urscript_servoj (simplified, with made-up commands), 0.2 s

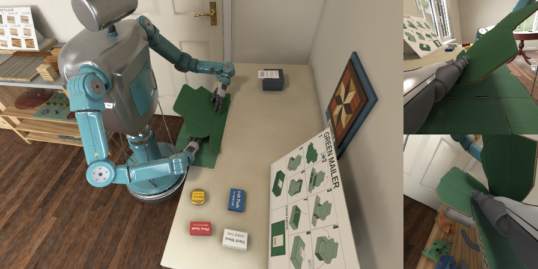R joints 23 45 -40 96 98 -49 -67, 401 -149 694, -3 33 -94, 27 91 31, 32, tips 56 104 75, 27 145 95, 4 157 97. L joints 36 23 -18 73 89 -95 -44, 429 152 759, -54 -37 -75, -38 91 -17, 30, tips 55 -104 74, 27 -144 96, 4 -154 101. Torso joints 240. Base. Camera 665 -751 1561, -22 63 -74, 97 23 -10
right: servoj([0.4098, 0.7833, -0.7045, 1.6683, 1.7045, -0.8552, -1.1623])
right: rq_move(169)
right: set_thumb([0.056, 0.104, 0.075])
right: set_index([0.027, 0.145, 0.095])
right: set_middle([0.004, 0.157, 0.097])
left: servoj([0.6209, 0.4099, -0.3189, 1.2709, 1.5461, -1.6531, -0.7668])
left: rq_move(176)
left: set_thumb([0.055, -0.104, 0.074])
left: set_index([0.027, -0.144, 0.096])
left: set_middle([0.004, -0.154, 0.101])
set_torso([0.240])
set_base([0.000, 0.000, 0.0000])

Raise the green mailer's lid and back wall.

right: servoj([0.4207, 0.7869, -0.7249, 1.6681, 1.6670, -0.8594, -1.1269])
right: rq_move(210)
right: set_thumb([0.055, 0.104, 0.075])
right: set_index([0.027, 0.142, 0.098])
right: set_middle([0.004, 0.143, 0.112])
left: servoj([0.6182, 0.4525, -0.3840, 1.4392, 1.4151, -1.6295, -0.6871])
left: rq_move(213)
left: set_index([0.026, -0.140, 0.101])
left: set_middle([0.000, -0.145, 0.111])
set_base([0.000, 0.000, 0.0001])
